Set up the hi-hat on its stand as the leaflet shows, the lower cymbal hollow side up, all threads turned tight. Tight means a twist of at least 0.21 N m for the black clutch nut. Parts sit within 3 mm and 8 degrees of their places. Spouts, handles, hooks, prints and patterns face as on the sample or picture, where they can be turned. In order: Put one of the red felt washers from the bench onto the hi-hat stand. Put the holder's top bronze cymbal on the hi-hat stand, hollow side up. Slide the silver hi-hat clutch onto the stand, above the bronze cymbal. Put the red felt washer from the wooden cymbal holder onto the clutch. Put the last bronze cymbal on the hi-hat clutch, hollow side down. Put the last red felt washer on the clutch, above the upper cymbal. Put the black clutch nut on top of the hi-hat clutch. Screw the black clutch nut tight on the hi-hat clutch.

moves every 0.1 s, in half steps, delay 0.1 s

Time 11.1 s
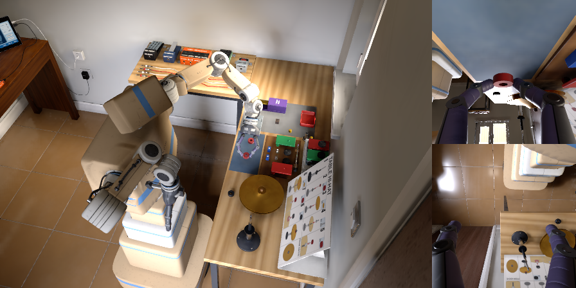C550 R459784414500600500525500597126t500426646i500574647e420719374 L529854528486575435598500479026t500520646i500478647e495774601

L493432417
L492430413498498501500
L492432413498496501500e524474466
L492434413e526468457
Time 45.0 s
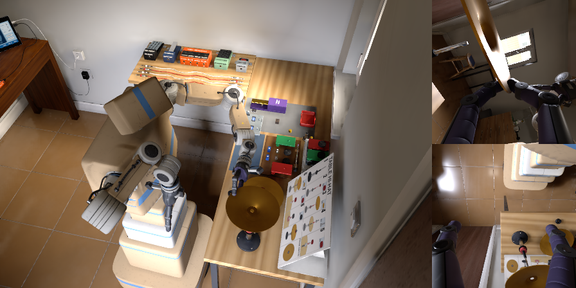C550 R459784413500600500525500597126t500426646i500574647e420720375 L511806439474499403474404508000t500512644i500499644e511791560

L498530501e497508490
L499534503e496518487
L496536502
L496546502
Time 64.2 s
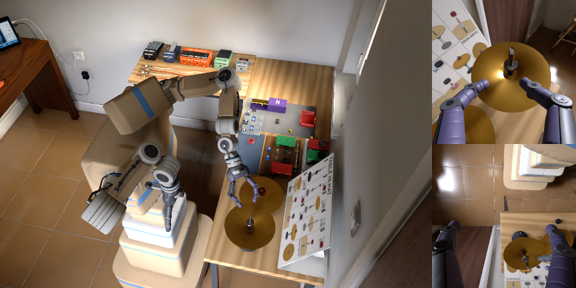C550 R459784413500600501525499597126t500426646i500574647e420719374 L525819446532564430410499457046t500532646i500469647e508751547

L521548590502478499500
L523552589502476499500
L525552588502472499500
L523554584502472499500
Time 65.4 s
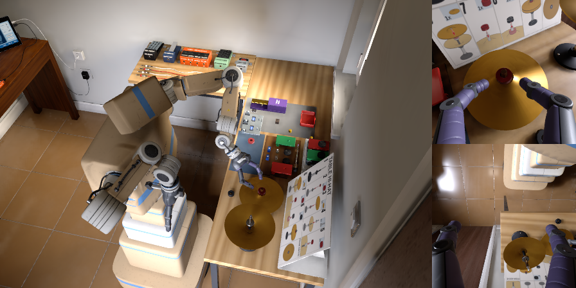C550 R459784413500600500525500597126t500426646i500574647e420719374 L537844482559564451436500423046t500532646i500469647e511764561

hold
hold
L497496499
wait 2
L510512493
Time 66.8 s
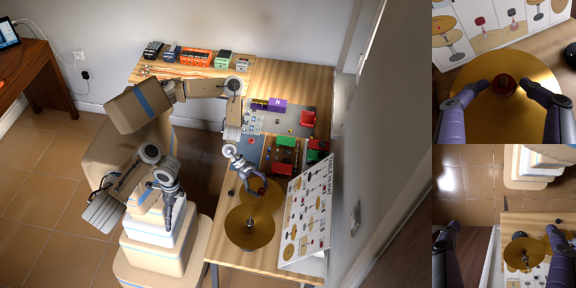C550 R459784413500600500525500597126t500426646i500574647e420719374 L543853477559564450436500423046t500532646i500469647e512772557

Lt500494500i500506500
hold
Lt500494500
Lt500494500i500506500
Lt500494500i500506500
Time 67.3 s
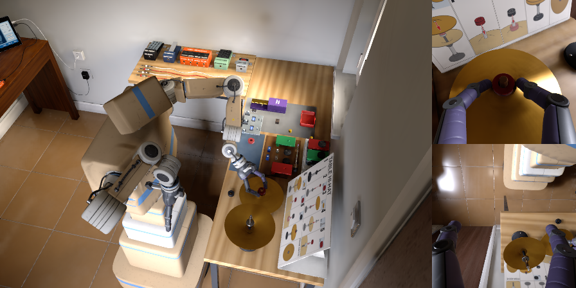C550 R459784413500600500525500597126t500426646i500574647e420719374 L543853477559564450436500423035t500525646i500474647e512772557

Lt500494500i500506500
Lt500498499i500502499
Lt500496498i500507497
Lt500496498i500508497
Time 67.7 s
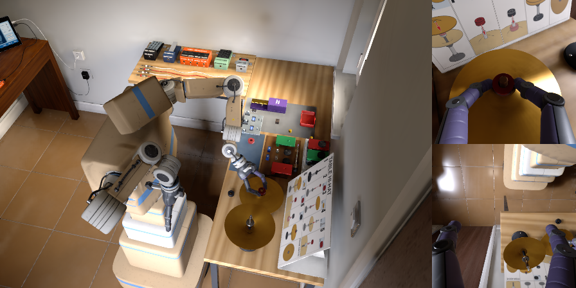C550 R459784413500600500525500597126t500426646i500574647e420719374 L543853477559564450436500423028t500522646i500477647e512772557

Lt500495499i500508498
Lt500497499i500506499
Li500505499
Lt500497499
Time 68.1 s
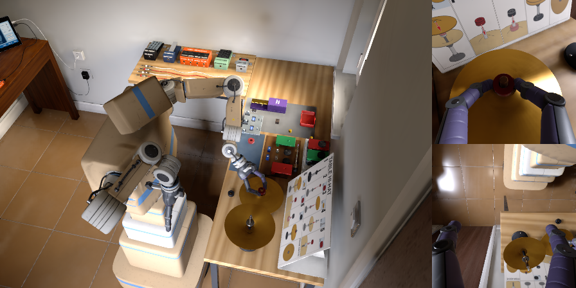C550 R459784413500600500525500597126t500426646i500574647e420719374 L543853477559564450436500423027t500521646i500478647e512772557

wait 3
L499500503
hold
hold
L498482501
L498462501
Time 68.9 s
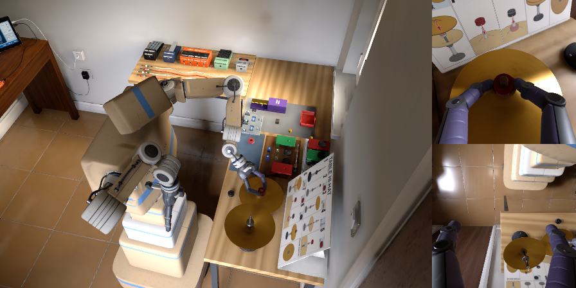C550 R459784413500600500525500597126t500426646i500574647e420719374 L543853477559564450436500423027t500521646i500478646e512771557

L499448498500502500500
L499444494500506500500
L502432481500514500500
L502420468500522500500
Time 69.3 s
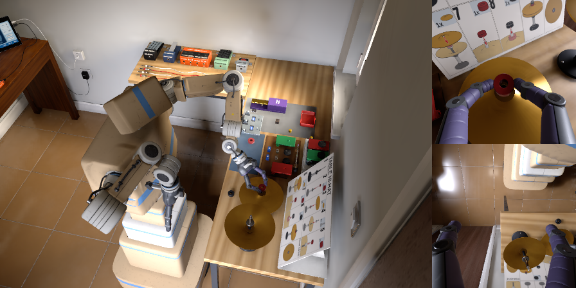C550 R459784413500600500525500597126t500426646i500574647e420719374 L543840475556564447432500427026t500521646i500479646e511763559

L500412453500526500500
L493408439500528500500
L485414432500528500500e488452470
L480420425500526500500e487456460
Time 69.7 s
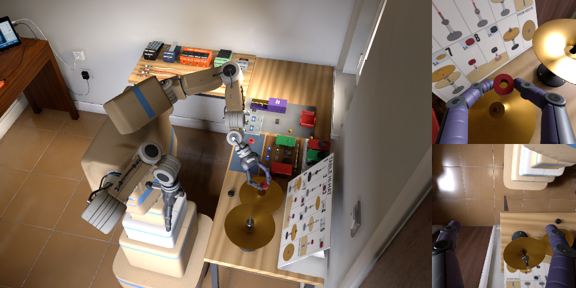C550 R459784413500600500526500597126t500426646i500574647e420719374 L542822463545564438419500442026t500521646i500479646e509752557

L474428417500524500500e488468448
L468438415500522500500e488476443
L464446411498522501500e487482435
L461460410497520499500
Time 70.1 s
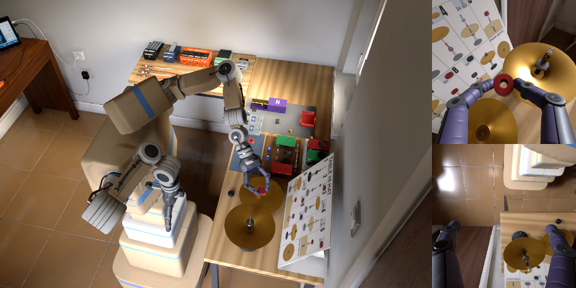C550 R459784413500600500525500597126t500426646i500574647e420719374 L536809444533564431410500456026t500521646i500479646e506746545

L458476412499516498500
L458490418499512498500
L467504440498508501500
L477512462498506501500
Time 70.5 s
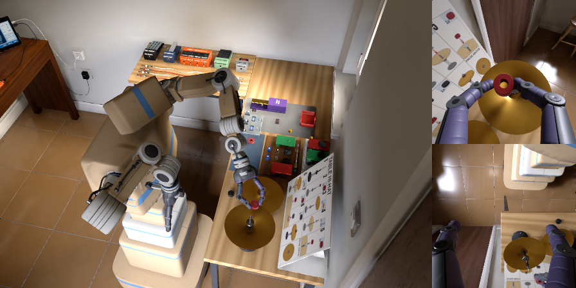C550 R459784413500600500525500597126t500426646i500574647e420719374 L527807427527564428406500465026t500521646i500479646e502747531

L490510485
hold
hold
hold
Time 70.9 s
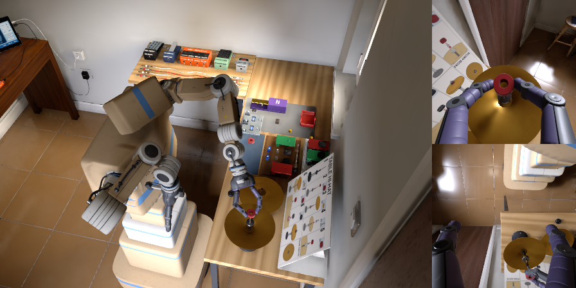C550 R459784413500600500525500597126t500426646i500574647e420719374 L526809424526564428406500466026t500521646i500479646e502748529

hold
hold
L498496505
hold
hold
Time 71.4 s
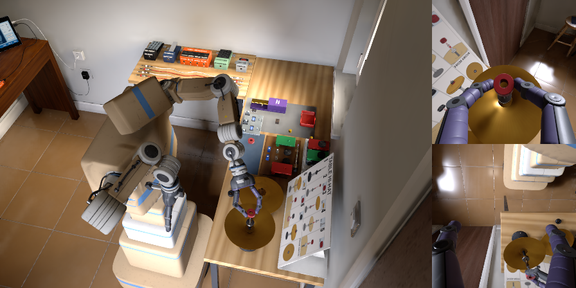C550 R459784413500600500525500597126t500426646i500574647e420719374 L526809424526564427406500466026t500521646i500479646e502748529

hold
L499508503
L499520503
L499524503
L497520504
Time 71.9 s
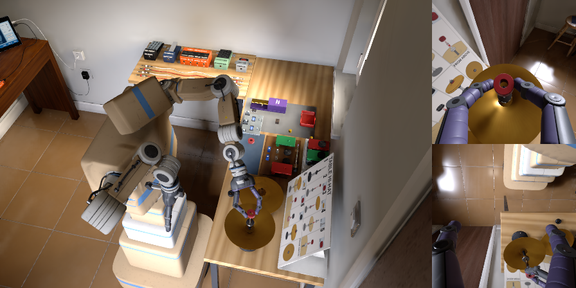C550 R459784413500600500525500597126t500426646i500574647e420719374 L526812425526564428406500466026t500521646i500479646e503750528

L497510504
hold
hold
hold
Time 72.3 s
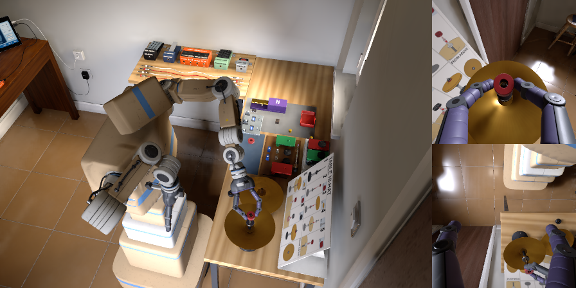C550 R459784413500600500525500597126t500426646i500574647e420719374 L526814425526564427406500466026t500521646i500479646e503751528

L499500503
L499504503
L498506501
L498508501
L497508504
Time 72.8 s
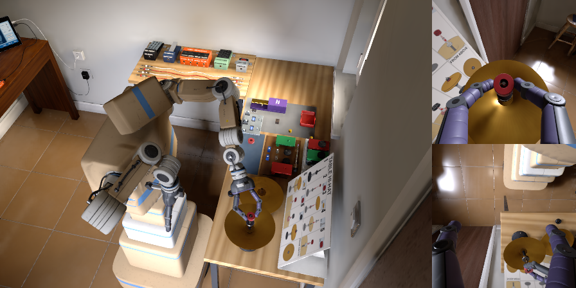C550 R459784413500600500525500597126t500426646i500574647e420719374 L526816424526564428406500466026t500521646i500479646e504752528

L497508504
L499508503
L499508503
L497508504
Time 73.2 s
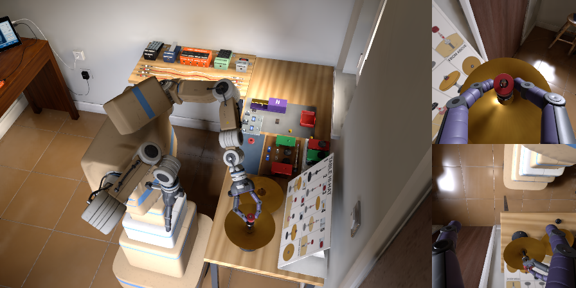C550 R459784413500600500525500597126t500426646i500574647e420719374 L526818424526564428406500466026t500521646i500479646e504754528

L497508504
L498508501
L498508501
L499508503
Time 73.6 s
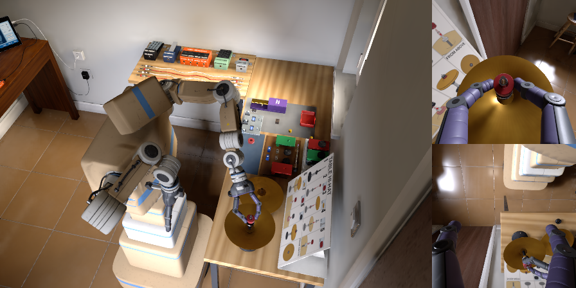C550 R459784413500600500525500597126t500426646i500574647e420719374 L526821424526564427406500466026t500521646i500479646e504755527

L499508503
L497508504
L497508504
L499508503
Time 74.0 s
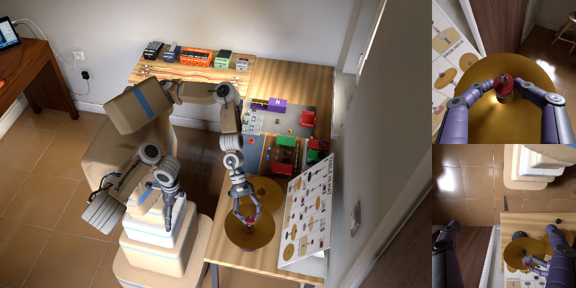C550 R459784413500600500525500597126t500426646i500574647e420719374 L526823424526564428406500466026t500521646i500479646e505757527

L499508503
L499506503
hold
hold
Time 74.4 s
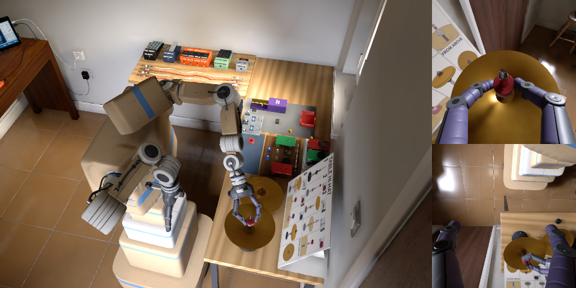C550 R459784413500600500525500597126t500426646i500574647e420719374 L526825424526564427406500466026t500521646i500479646e505758527

hold
Lt500498500i500502500
Lt500501500i500501500
Lt500502500i500498500
Lt500504500i500496500
Lt500509500i500490500
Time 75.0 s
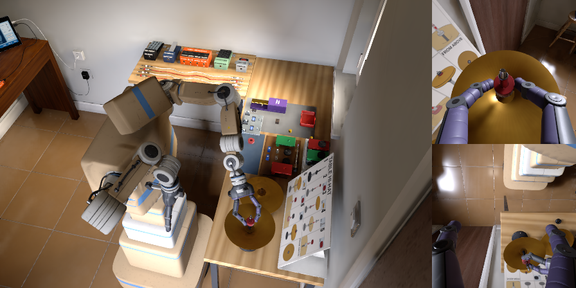C550 R459784413500600500525500597126t500426646i500574647e420719374 L526825424526564428406500466030t500523646i500477647e505758527

Li500492500
hold
hold
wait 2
L494492512
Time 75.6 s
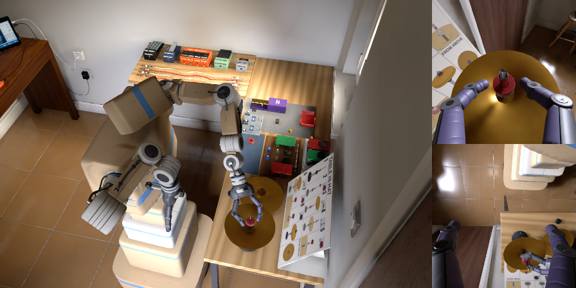C550 R459784413500600500525500597126t500426646i500574647e420719374 L526825424526564428406500466046t500531646i500469647e505758527

L489480528
L485470543t500488500i500512500
L484466554499498503500
L494478565494486516500t500488500i500512500
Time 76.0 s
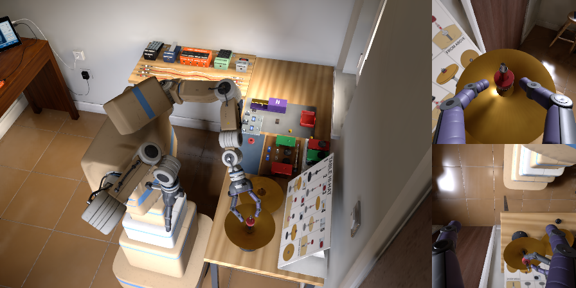C550 R459784413500600501525499597126t500426646i500574647e420719374 L524821431526564427406500466036t500526646i500474647e506753535

L511500574488470535500t500497499i500506498
L521516576483460548500t500498500i500504500
L520520579479454554500t500497499i500505499
L513518578480452556500t500501500i500499500e510532580
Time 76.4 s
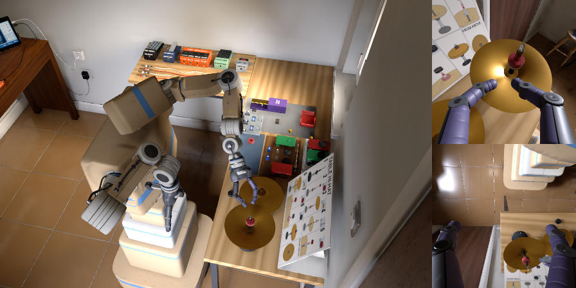C550 R459784413500600501525499597126t500426646i500574647e420719374 L528822448526563427424466444018t500518646i500483646e510758552

L510518577480454556500t500497499i500504499e503530576
L510518571480454556500t500500501i500499501
L509518569479452559500
L507516565479452559500
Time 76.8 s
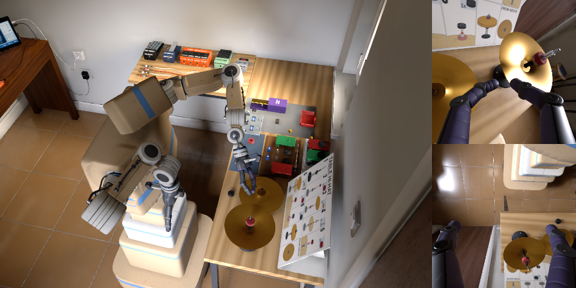C550 R459784413500600501525499597126t500426646i500574647e420719374 L530826463525563427468434432017t500517646i500484647e510765568

L506518564481452558500i500499500
L505518557481452558500
L506516555481452558500
L505516553481452558500
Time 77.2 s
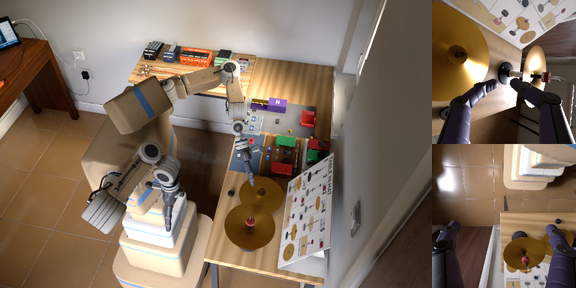C550 R459784413500600500525500597126t500426646i500574647e420719374 L532830476524563426523423441018t500517646i500483647e507771581

L504516549481454558500
L503518547482452560500e481516540
L501518544481452558500e482512535
L502518541481452558500e481518534
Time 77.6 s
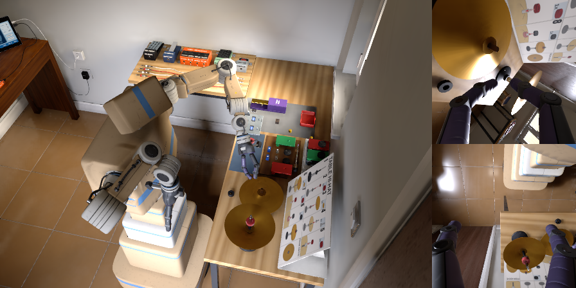C550 R459784413500600500525500597126t500426646i500574647e420719374 L533834485523563426566434464018t500517646i500483647e503775590

L502518541481452558500e480522532
L503518539481454558500e482516527
L502518537482452560500e484518521
L502518532484454559500e484518521
